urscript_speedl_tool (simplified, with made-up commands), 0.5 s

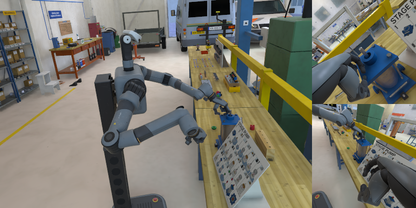R 145 651 1034, -22 91 35, 83 -1 55, 11, tips 17 28 107, 26 65 108, 6 44 75, -13 40 67. L 409 709 1445, 7 100 -1, -97 7 23, 9, tips 17 -28 107, 25 -63 109, 6 -44 74, -13 -41 66. Base. Camera 933, -3 38 92, 100 7 0

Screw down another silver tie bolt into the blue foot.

right: speedl(in_tool([0.000, 0.000, 0.000, 0.00, 0.00, 0.00]), a=5)
right: rq_move(226)
right: set_thumb([0.000, 0.000, 0.000])
right: set_index([0.000, 0.000, 0.000])
right: set_middle([0.000, 0.000, 0.000])
right: set_ring([0.000, 0.000, 0.000])
left: speedl(in_tool([-0.001, 0.004, 0.000, 0.01, -0.10, -1.35]), a=5)
left: rq_move(232)
left: set_thumb([0.001, -0.003, 0.002])
left: set_index([0.000, 0.002, 0.000])
left: set_middle([0.000, 0.000, 0.000])
left: set_ring([0.000, 0.000, 0.000])
set_base([0.000, 0.000, 0.000])
